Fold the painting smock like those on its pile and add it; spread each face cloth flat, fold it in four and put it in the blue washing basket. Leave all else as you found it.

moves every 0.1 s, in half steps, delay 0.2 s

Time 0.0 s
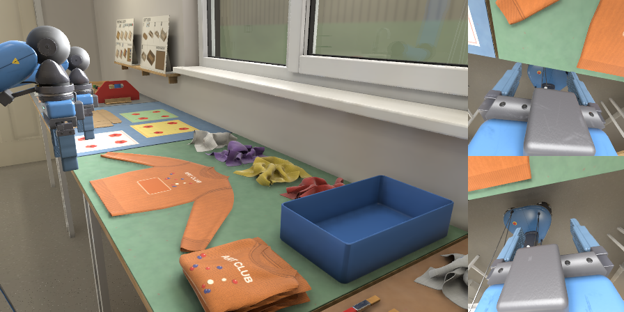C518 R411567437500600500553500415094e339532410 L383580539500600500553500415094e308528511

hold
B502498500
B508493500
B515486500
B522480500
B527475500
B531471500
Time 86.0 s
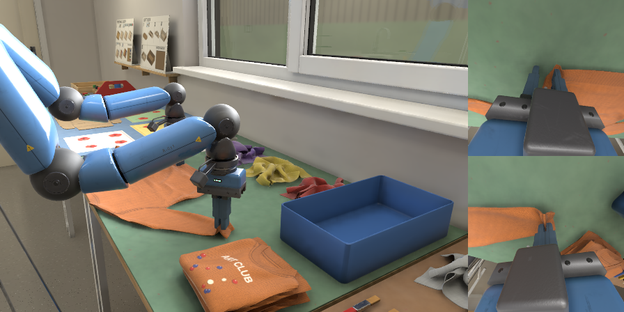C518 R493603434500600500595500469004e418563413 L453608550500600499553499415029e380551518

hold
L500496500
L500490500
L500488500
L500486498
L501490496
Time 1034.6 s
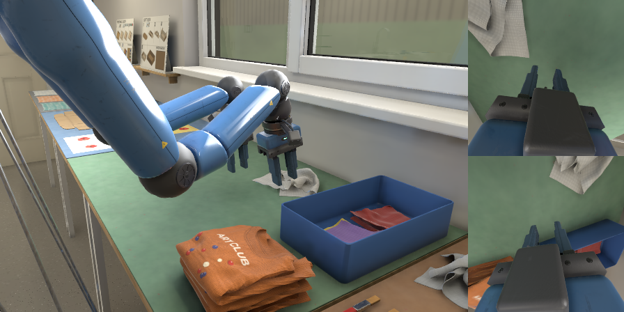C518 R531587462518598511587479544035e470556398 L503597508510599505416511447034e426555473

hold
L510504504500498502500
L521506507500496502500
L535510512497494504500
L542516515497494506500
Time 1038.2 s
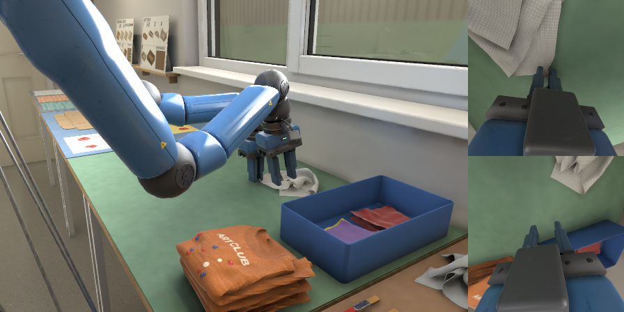C518 R530587462518598511587479544035e470556398 L517608513503600502419504442008e442541480

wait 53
L500504500
L498506500
hold
hold
hold
hold
hold
L498504500
L498502500
L498500500
L496494499500500500500
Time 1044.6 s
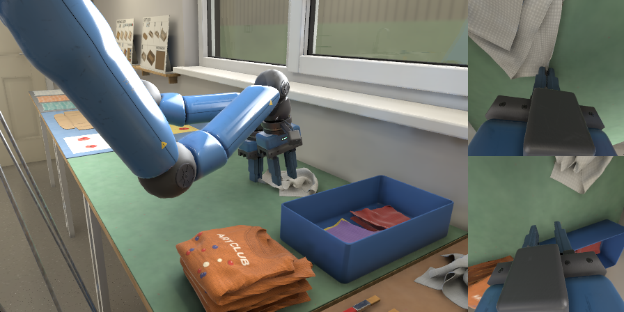C518 R531587462518598511587479544035e470556398 L517608513502600502419503442006e443541480

L496490501500500498495
L493484503501502496500
L491482505
L489482504502500498500
L489484506503500496500
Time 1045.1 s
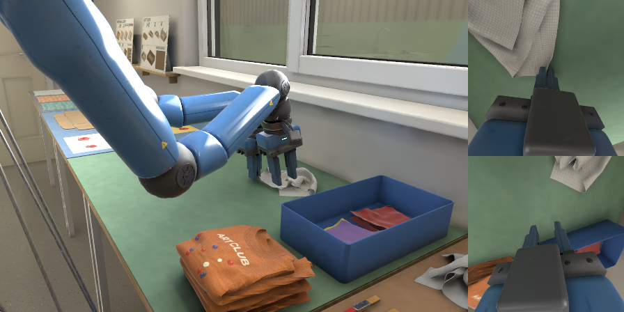C518 R531587462518598511587479544035e470556398 L516606513504600503418505443005e441543480

L484488510503502496500
L482488513
L479490519500504498500
L476490522503504496500
L472490524503504496500
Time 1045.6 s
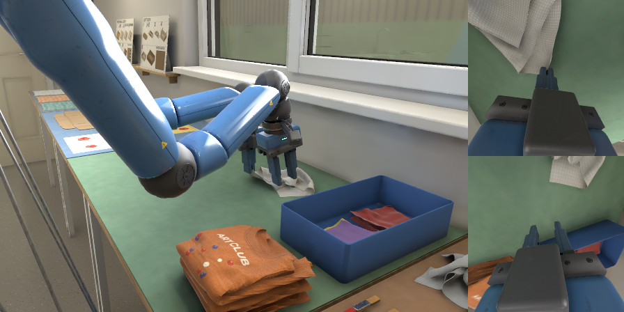C518 R531587462518598511587479544035e470556398 L512602516507600504418508444002e436547479

L472490526502504498500
L474492524502504498500
L476494522
L483496516500502498500
L488498510
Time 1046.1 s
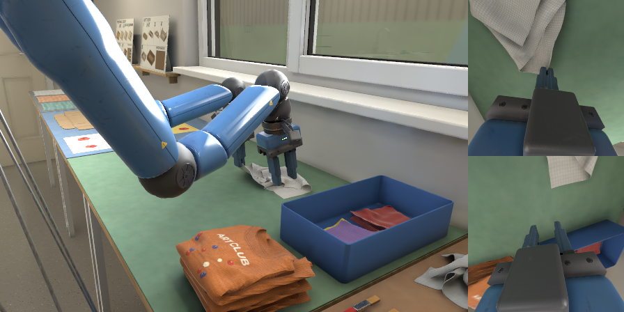C518 R531587462518598511587479544035e470556398 L504599523509599506416511447002e430551480

L493498505
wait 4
L500498498
hold
L500500498
hold
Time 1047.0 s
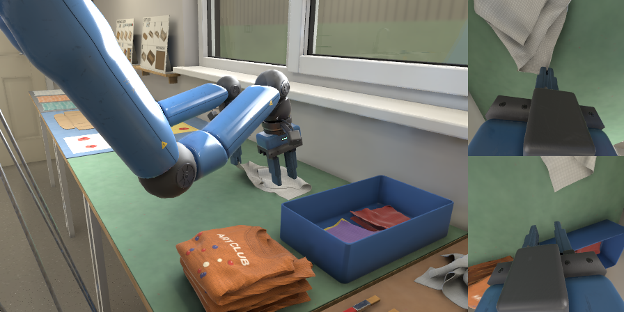C518 R531587462518598511587479544035e470556398 L502599525510599506416512448002e428552481

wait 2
R501504506500498502500
R502510512498494502500
R503516519497490504500
R506522527497488506500
R509526534495484505500
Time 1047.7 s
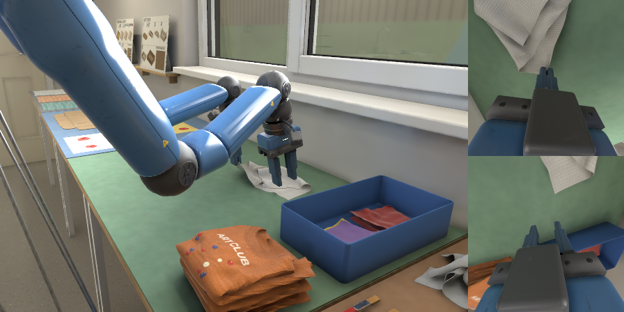C518 R531588463517598510587480546035e471555399 L502599525510599506416512448002e428552481

R508528538493482505500
R508530538495482507500
R508528536495484507500
R507524530495486505500
R506522523497488506500
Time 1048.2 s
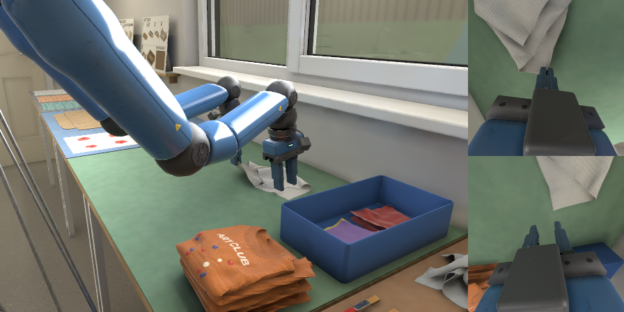C518 R533596472510599507580488559035e477548407 L502599525510599506416512448002e428552481

R507518517497490504500
R508514515497490504500
R506512513497492504500
R504512511498494502500
R503508507498494502500
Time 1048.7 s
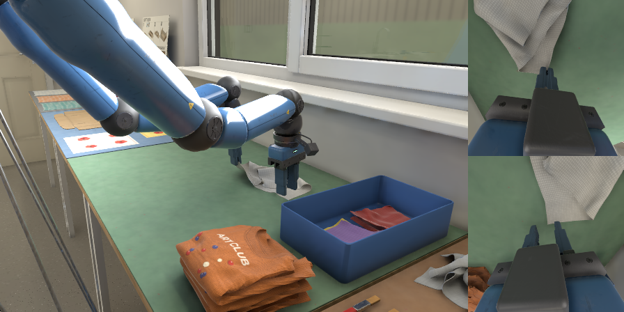C518 R535602479504600504573494569035e482539414 L502599525510599506416512448002e428552481

R501504504
hold
R500500500
hold
hold
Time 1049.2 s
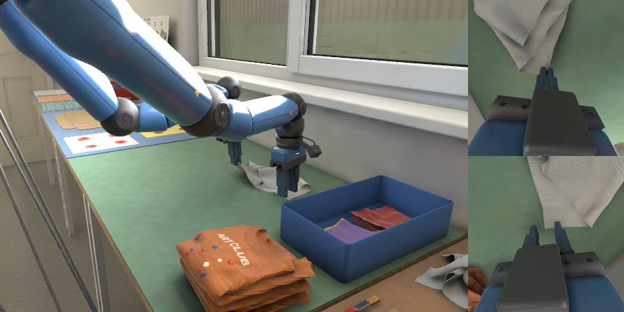C518 R536604480502600502570497572035e484535418 L502599525510599506416512448002e428552481

R500502500
R502506500
R504510503
R502510502
R502510500
R502508500
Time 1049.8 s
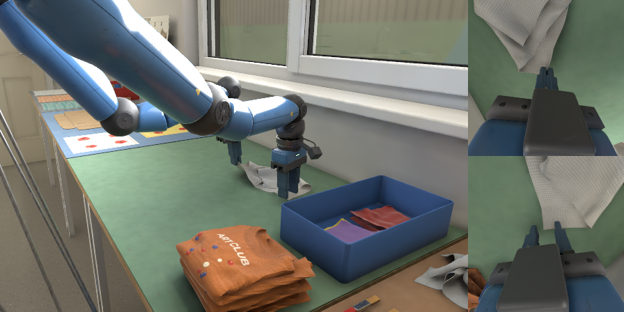C518 R536606481502600503570496571035e485534418 L502599525510599506416512448002e428552481

hold
hold
hold
R500502500
R500504500
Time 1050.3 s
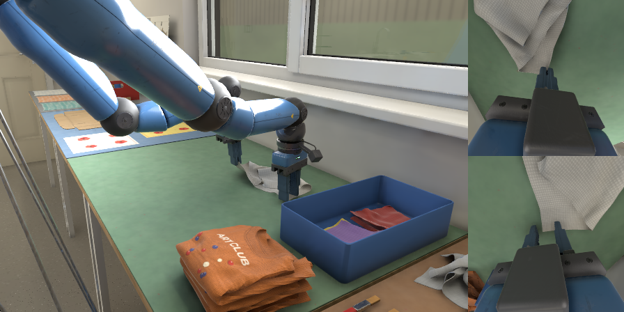C518 R537607481502600503570496571035e486533419 L502599525510599506416512448002e428552481

R500504500
R500502500500500500493
hold
hold
hold
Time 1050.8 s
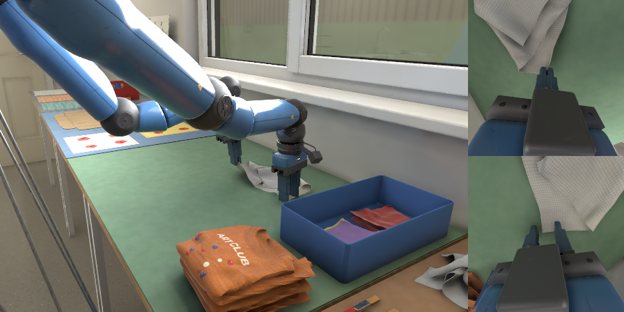C518 R537608481502600503570496571035e486532419 L502599525510599506416512448002e428552481

hold
R498502500
R498504500
hold
R498506498
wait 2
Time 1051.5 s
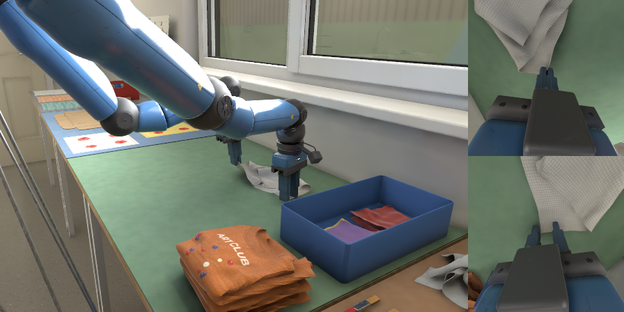C518 R537608481503600503570496571028e486532419 L502599525510599506416512448002e428552481

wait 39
R498506498500500502492
hold
hold
hold
R498506498498500500493
hold
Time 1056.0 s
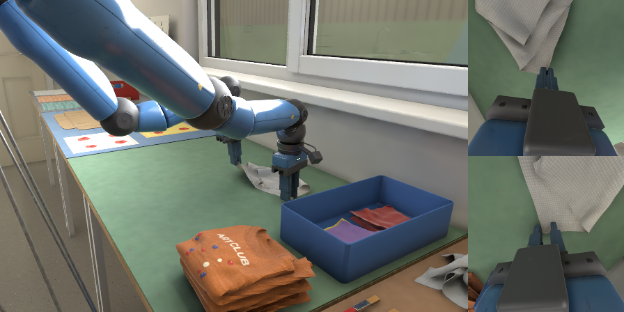C518 R537608481502600503570496571020e486532419 L502599525510599506416512448002e428552481

R498506498500500500495
hold
hold
R498506498498500502500
hold
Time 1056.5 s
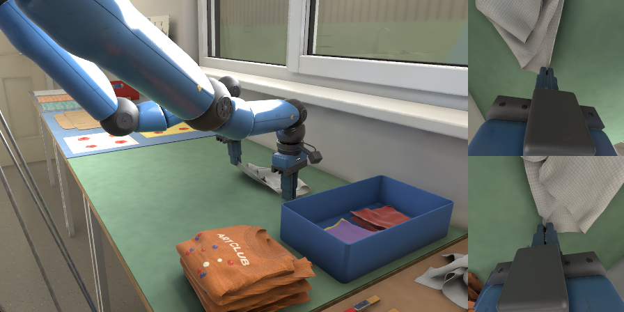C518 R537608481503600503570495571008e486532419 L502599525510599506416512448002e428552481

hold
hold
R498508498
hold
hold
hold
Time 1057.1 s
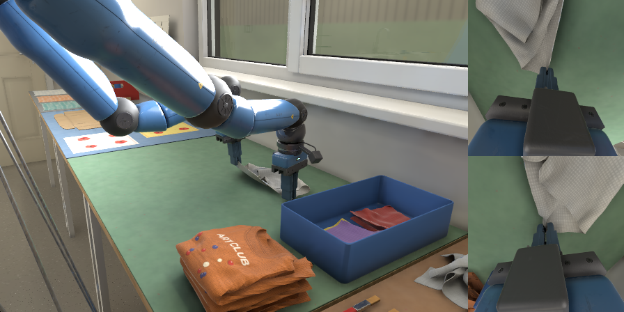C518 R537608481503600503570496571008e486531419 L502599525510599506416512448002e428552481

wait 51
R498506498
hold
R498504498 L502498500
R498500498
R498496498500500500495 L500498500
R496490497503502496500 L500496500
R496482497503506494500 L500492500502500498500
R495476495503508492500 L502490500
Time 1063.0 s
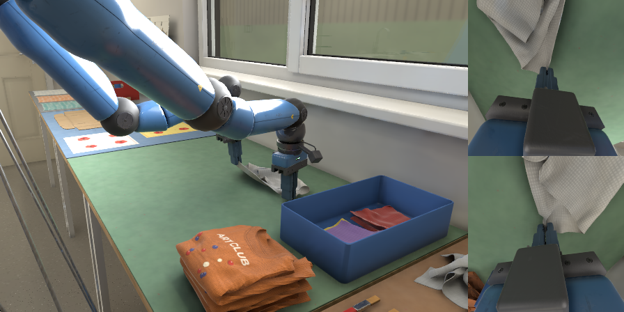C518 R537607481503600503570496571007e486532419 L502598525510599506416512448002e428552481

R495472495505510493500 L502490500502500498500
R495472495505510493500 L504488503503500496500
R497470495503508492500 L502484500503500496500
R497468495505506493500 L502480500503500496500
R497464495506506491500 L502474500503500492500
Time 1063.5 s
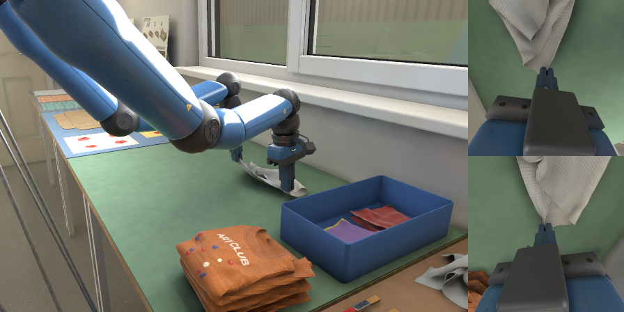C518 R536600480510599507575488565002e480541414 L503596525512599508416515448002e428552481

R499460496506508491500 L502468500506500491500
R499458496508508491500 L502462500506500491500
R499456496508508491500 L502460498506500491500
R499456496508506491500 L502458498508500491500
R499454496508506491500 L502456500508500489500
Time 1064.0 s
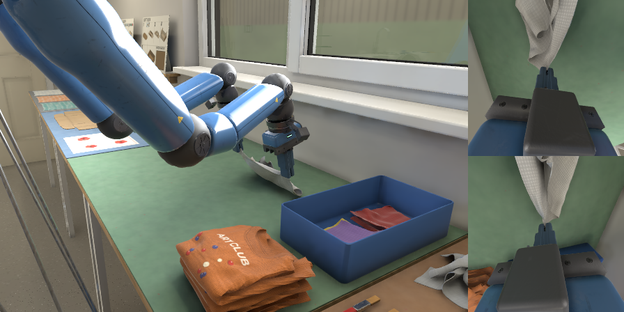C518 R535590479519597512578478558002e476547410 L504587525519597512417523449002e427553480

R499456496508506489500 L502456500506500489500
R501456496508504489500 L502456500506500489500
R502454498508502489500 L502456500508500487500
R502456498508502489500 L504458501508500487500
R503454496510502487500 L504458501508500487500
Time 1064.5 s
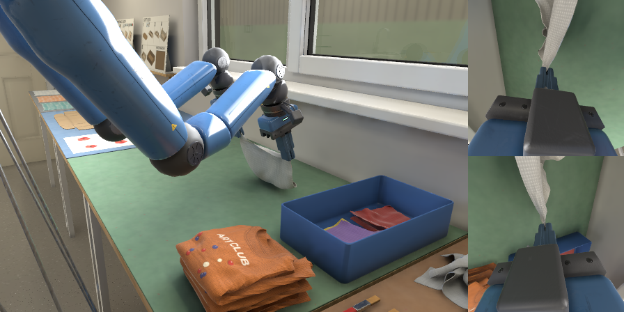C518 R535577478529594518578466553002e473550407 L504575525530594518420535451002e425555478

R502454498510502485500 L504456501508500487500
R502454498510502485500 L504454499508500485500
R502454498508502487500 L504454499510500485500
R502454498508502487500 L504456501510500485500
R504454499508502487500 L504456501508500487500
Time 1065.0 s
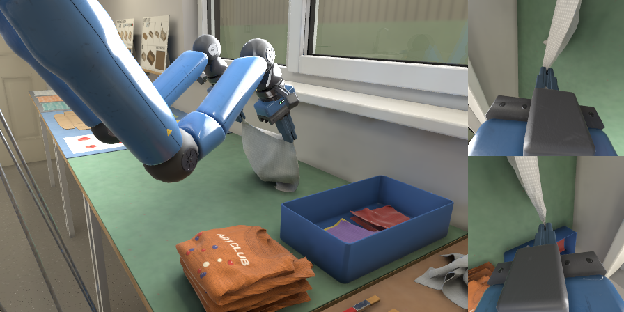C518 R536564477541587526574452547002e471552406 L506563525542587526426549454002e424556477

R505456497508502487500 L504458499506500487500
R502458498508500487500 L504458499508500489500
R502458498508500489500 L504460499508500489500
R505456497506500489500 L504458499506500489500
R504456499506500489500 L504458501506500491500
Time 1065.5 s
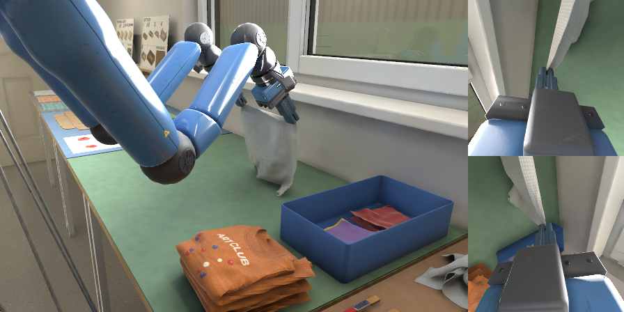C518 R537552477551580532568440542002e470553405 L507551525551580532432561458002e423556477

R502456498506500491500 L506458501506500491500
R504458499506500491500 L504462499506500491500
R504464499505500493500 L504466499506500491500
R502474498503500494500 L502474500505500495500
R500484498503500496500 L500484500503500496500
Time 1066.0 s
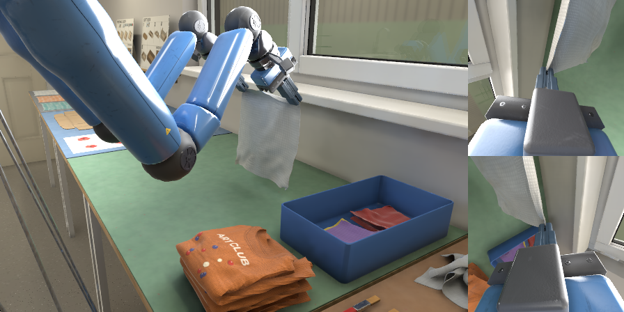C518 R538540476558573536562432539002e470552406 L508540525558573536438569462002e425555477

R500492500 L500492500
hold
hold
hold
hold
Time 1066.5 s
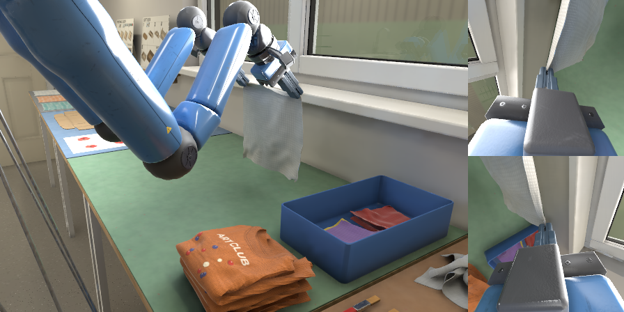C518 R538537476560571537560430538002e470551407 L508537525560571537440571463002e426554477

hold
hold
hold
hold
hold
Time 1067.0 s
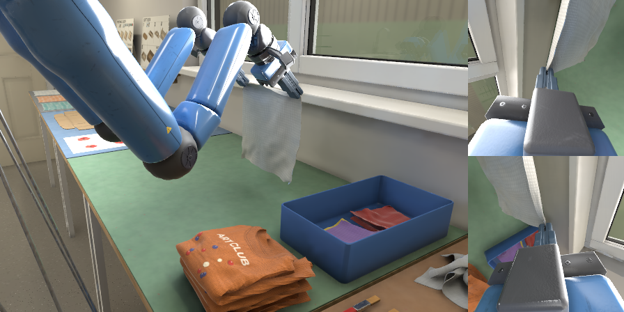C518 R538537476560571537560430538002e470551407 L508537525560571537440571463002e426555477

hold
hold
hold
hold
hold
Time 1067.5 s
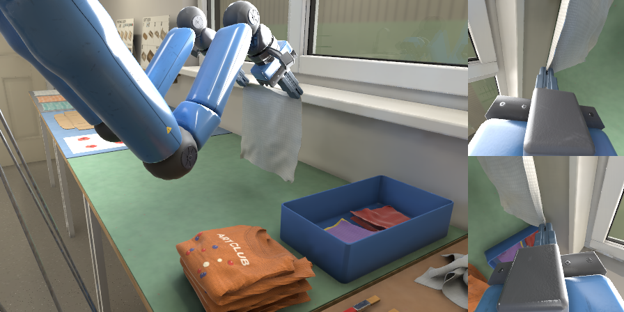C518 R538537476560571537560430538002e470551407 L508537525560571537440571463002e426555477

hold
hold
hold
hold
hold
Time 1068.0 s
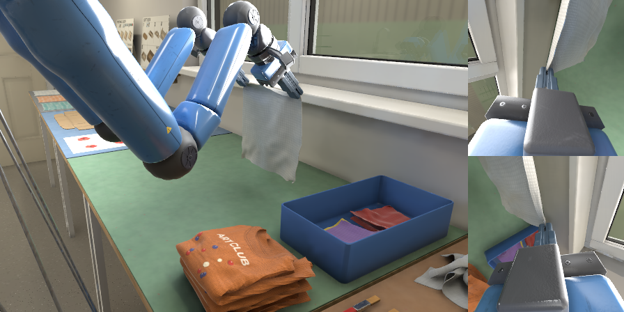C518 R538537476560571537560430538002e470551407 L508537525560571537440571463002e426555477

hold
hold
hold
hold
hold
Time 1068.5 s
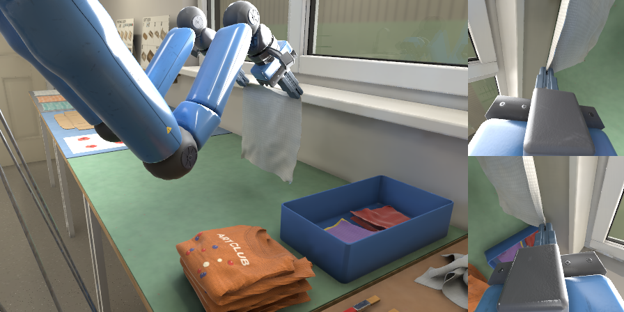C518 R538537476560571537560430538002e470551407 L508537525560571537440571463002e426555477

hold
hold
hold
hold
hold
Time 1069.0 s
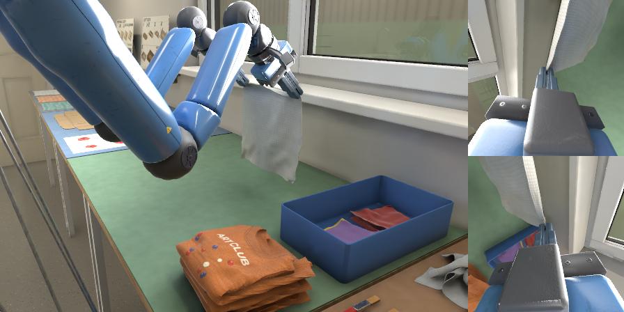C518 R538537476560571537560430538002e470551407 L508537525560571537440571463002e426555477

hold
hold
hold
hold
hold
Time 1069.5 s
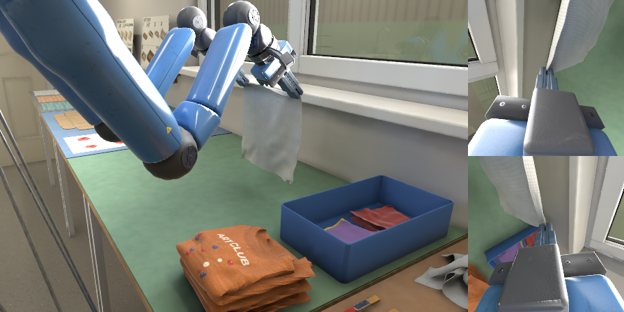C518 R538537476560571537560430538002e470551407 L508537525560571537440571463002e426555477

hold
hold
hold
hold
hold
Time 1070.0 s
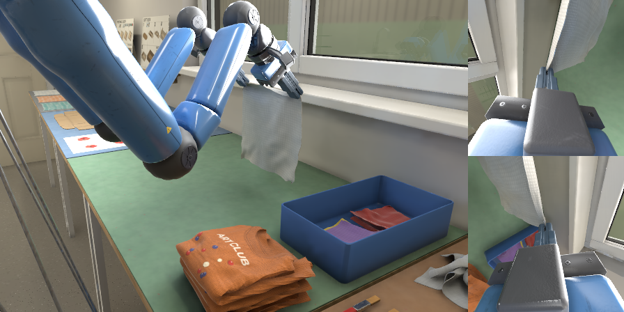C518 R538537476560571537560430538002e470551407 L508537525560571537440571463002e426555477

hold
R498506498 L498508500
R496516497 L498518500
R496526497500502498500 L496528497
R494534497 L493534495
R493536495 L491536494
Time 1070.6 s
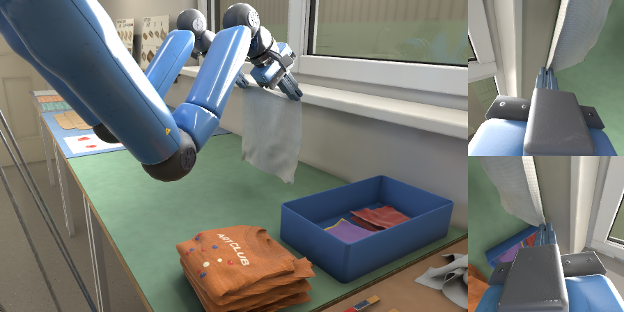C518 R538539476559571537560430538002e470552406 L508539525560571537440571463002e424555477

R491532494 L489534494
R485526492 L485528492
R480520487 L480522487502500500500
R473518481 L472516483
R467518480 L467516480
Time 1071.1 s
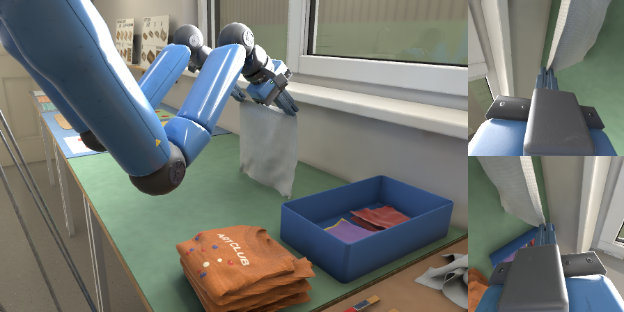C518 R535548475560571537560429537002e465556401 L505548523560571537440571463002e417560473

R465518478 L463518478
R465520478 L463520478
R467524478 L467524478
R467528478 L469528481
R469532481 L469532481
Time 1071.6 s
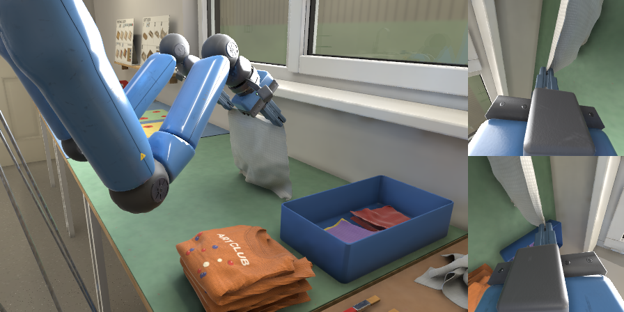C518 R527554469560571537560429537002e458561394 L497554518560570538440571463002e408564467

R469536481 L469536481
R469538481500500502500 L469538481498500502500
R469538481 L467538478
R467540478 L467540478
R465542478498500502500 L467542478500500502500
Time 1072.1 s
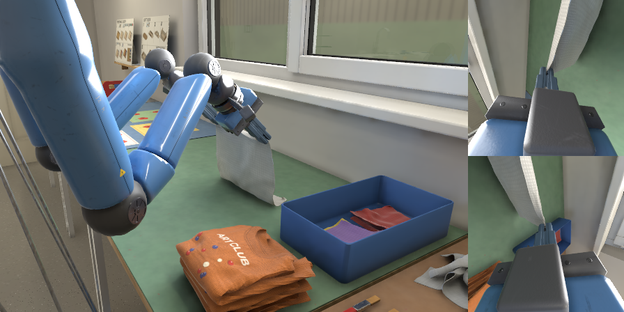C518 R518563464560571537561430537002e451566384 L488563512560571537439570463002e395568460

R465542478 L463542478
R463544478 L463544478
R461546476500500502500 L461546478500500502500
R461546476 L461546476
R461546476500500502500 L461546476498500502500
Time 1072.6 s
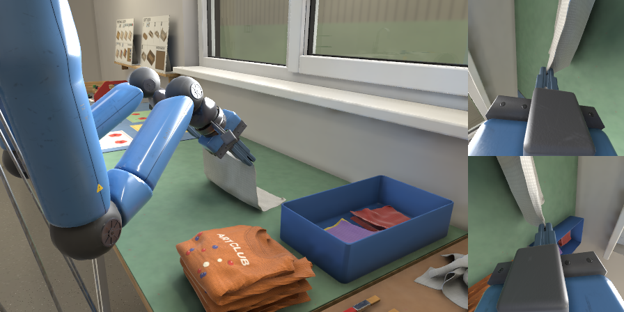C518 R508575458559572536561431538002e444569372 L478575506559572537439569462002e380569453

R459546475498500502500 L459546475498500502500
R459542475497500504500 L459542475500500502500
R459538475 L459538475500500502500
R459534475500500502500 L459534475497500504500
R459530475498500502500 L457530475
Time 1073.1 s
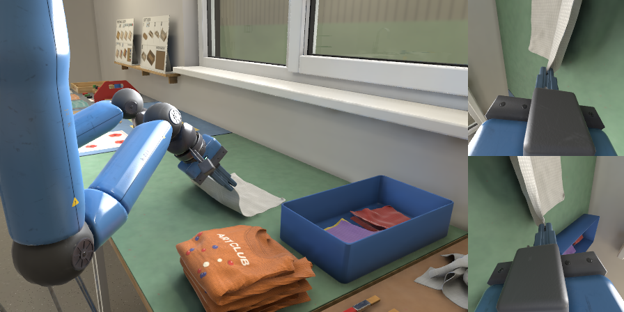C518 R497587451558574535563433539002e438569358 L467587499558573536437568462002e364567445

R460528473497500504500 L457528475498500502500
R460526473 L459526475498500502500
R461520476499500504500 L461520476499500504500
R463514478 L463514478499500504500
R467508480498500502500 L467508480
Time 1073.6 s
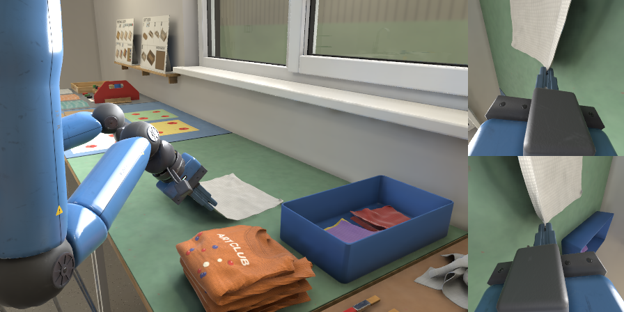C518 R485596444556575534564434540002e436568347 L456596492556575534436566460002e351562439

R471504481498500502500 L471506481500500502500
R473504481 L472504483
R474504484500500502500 L474502484498500502500
R480502489 L480500487
R487500492 L485500492
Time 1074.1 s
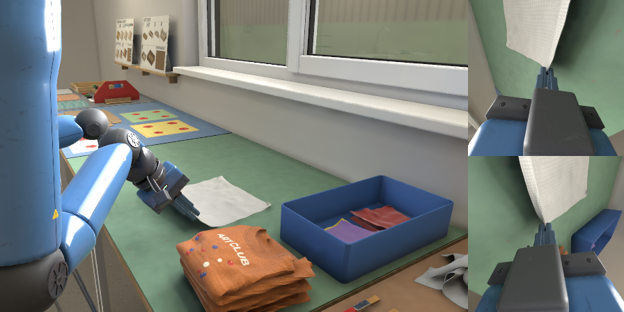C518 R476598438555577533566436540002e438566340 L447598487554577534434564460002e341557437

R495500495
hold
R500500500
hold
R500500500498500500510 L500500500500500500510
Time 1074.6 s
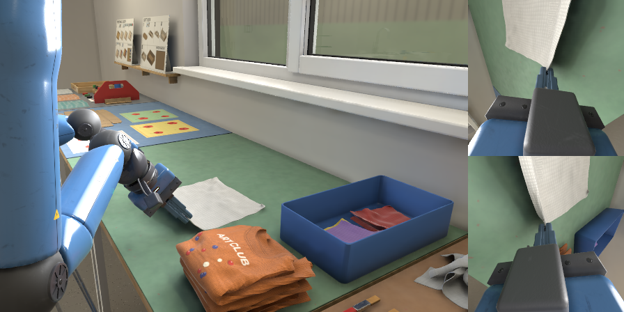C518 R473599436554577533566437540002e439566338 L443599485554578533434563459002e337555436

R500500500498500500506 L500500500500500500506
R498500500500500500510 L498500500500500500510
R498500500500500502500 L498502500
R498500500500500502515 L500502500500500502511
L500500498
R498500500500500502510 L498500498500500502517
